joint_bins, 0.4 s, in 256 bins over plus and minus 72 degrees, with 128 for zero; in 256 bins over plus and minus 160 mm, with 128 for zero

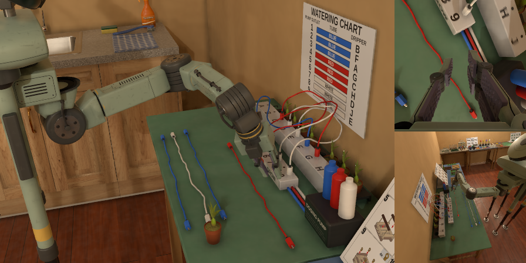R joints -3 102 84 98 -77 -101 36, 682 -357 109, 44 8 -90, 71 -64 29, 24. Torso joints 603. Base. Camera 133 -1215 720, 34 83 -44, 91 -41 -6

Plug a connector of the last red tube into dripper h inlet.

152 123 124 95 116 128 118 51 127 128 128 128
